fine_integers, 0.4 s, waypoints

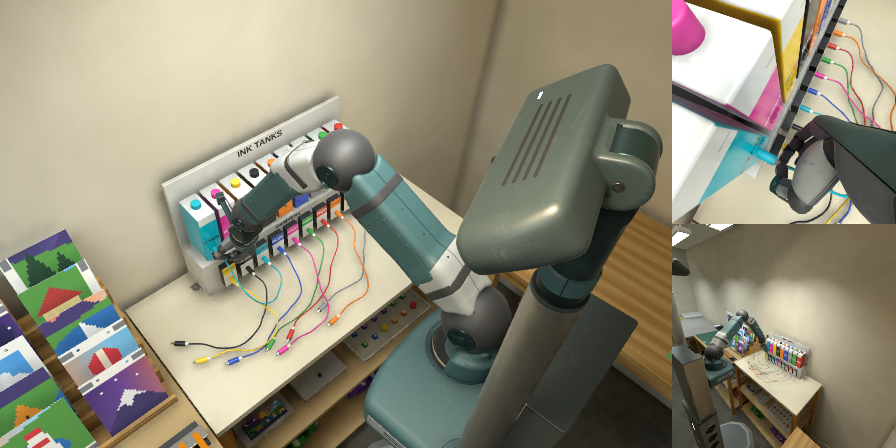R 664 106 150, 47 59 -66, -7 -71 -70, 0, tips 18 36 106, 19 52 107, 6 44 66. Base. Camera -110 531 1197, 46 -50 -74, -73 -68 1
66396,10579,14997,-23258,3181,-5408,0,1764,3609,10596,1940,5178,10742,636,4419,6640,0,0,0

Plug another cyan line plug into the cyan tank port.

67193,10514,15153,-23282,3182,-5429,40,1856,4108,10399,1972,4857,10573,636,4419,6840,81,0,-6
